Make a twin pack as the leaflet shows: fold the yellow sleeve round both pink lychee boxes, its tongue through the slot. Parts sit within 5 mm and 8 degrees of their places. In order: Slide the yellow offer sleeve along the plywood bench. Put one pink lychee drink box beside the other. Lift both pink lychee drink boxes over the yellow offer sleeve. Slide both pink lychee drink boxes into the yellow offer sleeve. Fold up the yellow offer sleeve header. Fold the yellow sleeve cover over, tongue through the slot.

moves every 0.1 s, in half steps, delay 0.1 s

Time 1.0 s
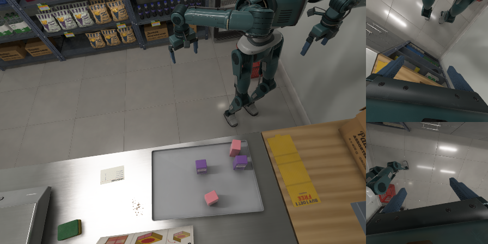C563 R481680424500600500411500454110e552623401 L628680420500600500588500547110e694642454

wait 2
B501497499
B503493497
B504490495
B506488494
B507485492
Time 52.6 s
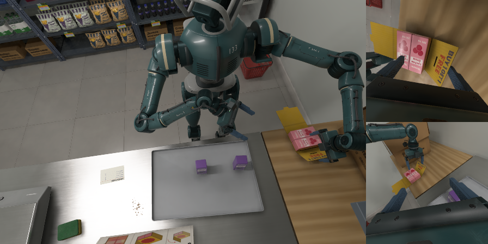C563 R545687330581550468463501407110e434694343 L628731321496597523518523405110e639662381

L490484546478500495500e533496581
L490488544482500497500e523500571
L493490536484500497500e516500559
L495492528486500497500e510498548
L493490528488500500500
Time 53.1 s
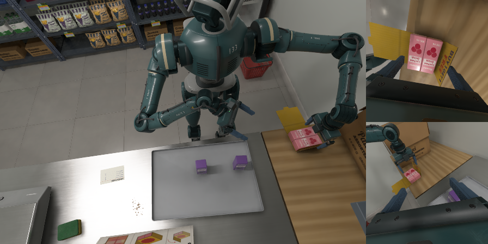C563 R545687330581550468463501407110e434694343 L626727333500600502519502402110e647660403

L493484536490500500500
L490492552488500498500
L487510574484500495500
L485524583482500497500
L485530583482500497500
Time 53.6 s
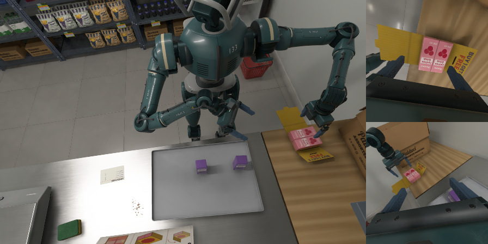C563 R545687330581550468463501407110e434694343 L623725343502600491519491402109e649661422

L485538579484500497500e480506601
L485544577486500497500e472506593
L485546575486500497500e469498589
Re498500500 L485548573486500497500e465490583
L490534552e474492555
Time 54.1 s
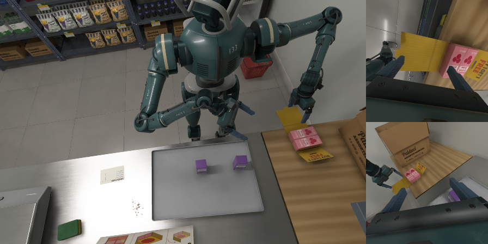C563 R545687330581550468463501407110e434694343 L619737368505596473518473405109e644662450

L495512520498500500500
hold
hold
L502524502498500500500
L502546500494500500500
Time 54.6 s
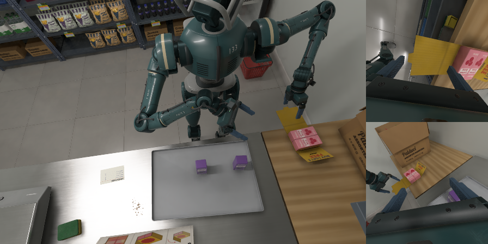C563 R545687330581550468463501407110e434694343 L617741375506595470518469406109e640661457

L502542492492500500500
L503526484488498498500e511496476
L503510478486500497500e509492480
L503498480488500498500e504494490
Re500502500 L505482486e500490500
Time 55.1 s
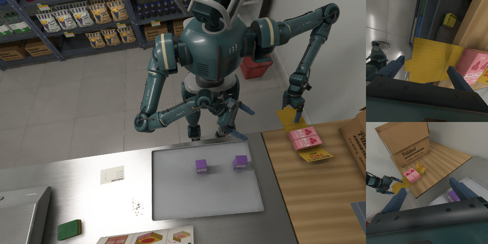C563 R545687330581550468463500407110e434694343 L618750372507592461517461410109e643661452

L502470494
L502462494
L502456492504500500500
L503450486508500500500
L505444478512500502500
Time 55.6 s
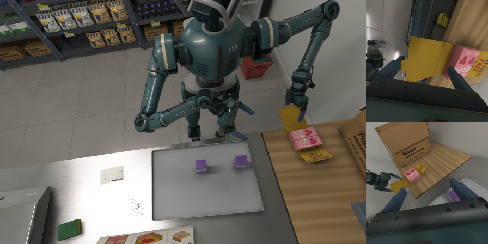C563 R545687330581550468463500407110e434694343 L619741370508591460518459410110e642658453

L505442468514502503500
L508444460514502503500
L510450454514500503500
L512456448516500503500
L512464442516500503500
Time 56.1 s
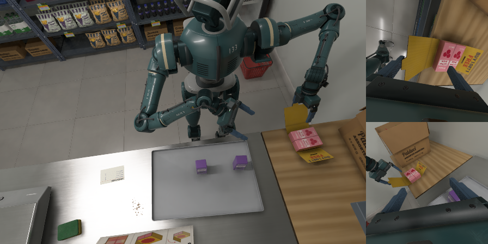C563 R545687330581550468463500407110e434694343 L620727362505596471518470406110e645658445

L512470438516500503500
L512478438520500503500
L512486436522500503500
L510494436520500505500
L510502436518500503500
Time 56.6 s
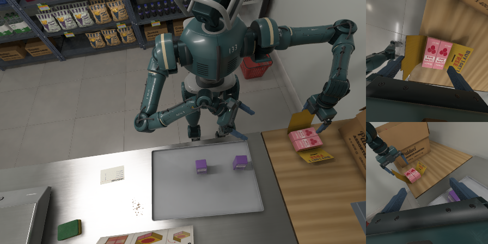C563 R545687330581550468463500407110e434694343 L624718344502600491519491402110e649661420

L512508436510500500500e491500422
L512514436e490496438
L514522437498498500500
L514530439
L512532444
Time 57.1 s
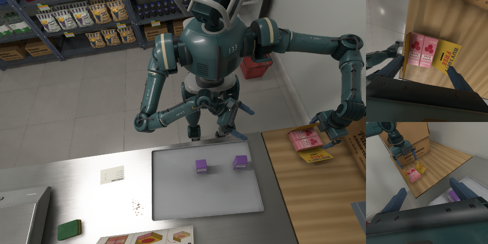C563 R545687330581550468463500407110e434694343 L627720327500600502519502402110e647662399

L510534452
L505522472
hold
L500500500
hold
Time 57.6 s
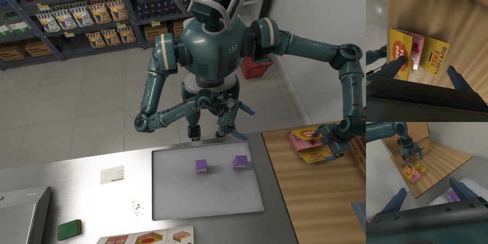C563 R545687330581550468463500407110e434694343 L629726317500600501519501402110e644664391

L500504498
L500522490502500500500
L501540482508500502500
L501548482514500503500
L501546486516500503500
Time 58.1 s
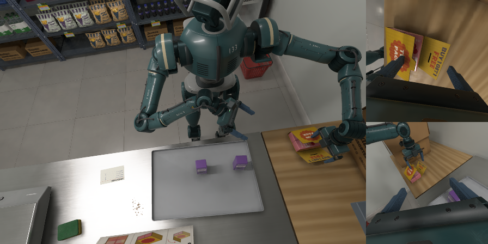C563 R545687330581550468463500407110e434694343 L629730316499600504519504402110e642665387

L500542492518500503500
L500538498518500505500
L500530506516500503500
L500518512512500502486
L497506514504500500500
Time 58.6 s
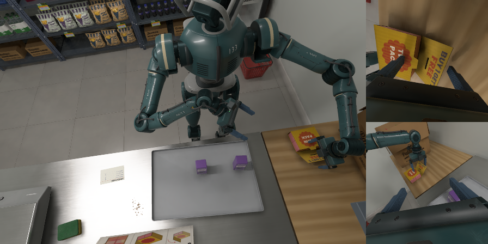C563 R545687330581550468463500407110e434694343 L629741314496598520518521404109e635670377

L498498512494500498476
L500494506480500495500
L502492502470500495488
L502494502468500495500
L500494504470500495494e526486551
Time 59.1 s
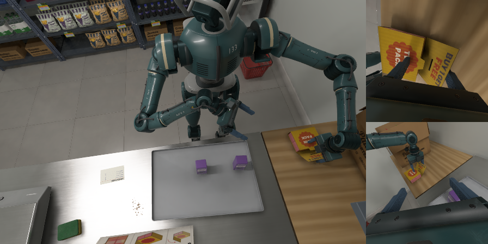C563 R545687330581550468463500407110e434694343 L628740317498599511519511402081e640669384

L500496506474500495500
L500496506478500495492
L500498508482500497500
L500500508482500497492
L500500510484500497500
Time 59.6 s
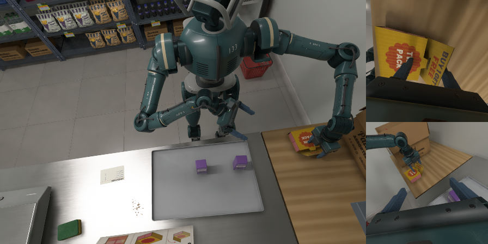C563 R545687330581550468463501407110e434694343 L628738319502599489519489402068e645667396

L500502508484500497491
L500502510484500497500
L500502510484500497490
L498504510490500498500
L500504506492500498493
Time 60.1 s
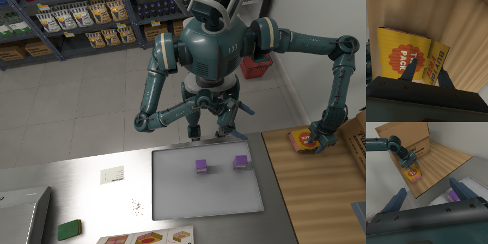C563 R545687330581550468463500407110e434694343 L627737321505597475518475405045e648666405

L500506508490500498500
L498506508488500498500
L498506508
L500506506498500500492
hold
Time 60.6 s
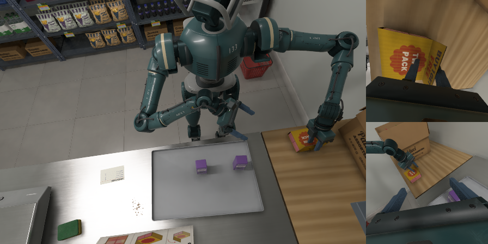C563 R545687330581550468463500407110e434694343 L627736323507594467518467407038e649665409

hold
hold
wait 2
L500494502
L500478502
L500452500
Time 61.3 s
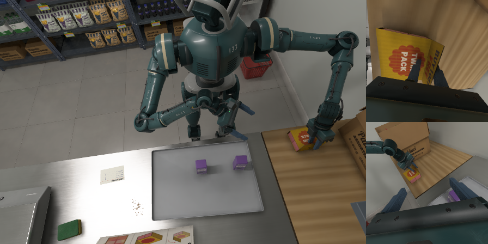C563 R545687330581550468463501407110e434694343 L627736323507594468518467407030e649665410

L500432500498500500540
L498414498
L498404500
L500406500
L500416500
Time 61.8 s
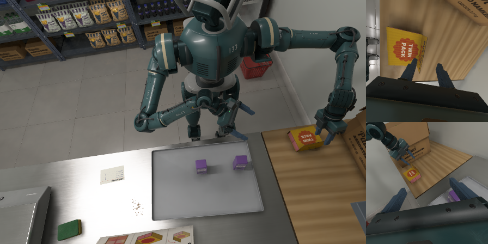C563 R545687330581550468463500407110e434694343 L627714323506594467518466408053e649662413

L500450500
hold
hold
hold
L500500500
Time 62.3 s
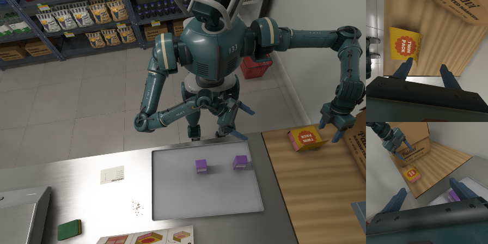C563 R545687330581550468463500407110e434694343 L627705323506594467518466408070e649660412

hold
hold
hold
hold
hold
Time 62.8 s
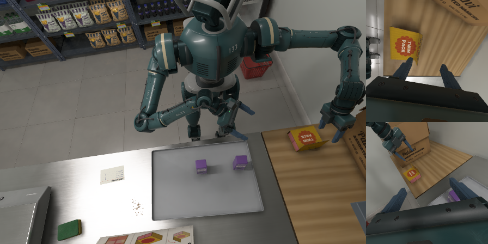C563 R545687330581550468463500407110e434694343 L627705323506594467518466408070e649660412

done
